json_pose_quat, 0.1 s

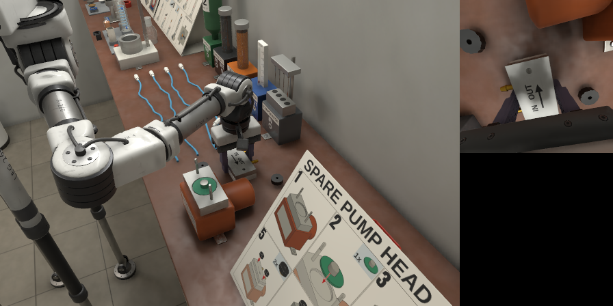R 635 -75 15, -1 1 -100, -95 -32 1, 56. Base. Camera 601 -773 662, 2 75 -66, 100 -7 -5
{"arm": {"position": [0.635, -0.075, 0.015], "rotation": [0.001, -0.813, 0.582, 0.006], "gripper": 0.056}, "base": [0.000, 0.000, 0.000]}

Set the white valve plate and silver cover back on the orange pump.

{"arm": {"position": [0.634, -0.075, 0.025], "gripper": 0.041}}
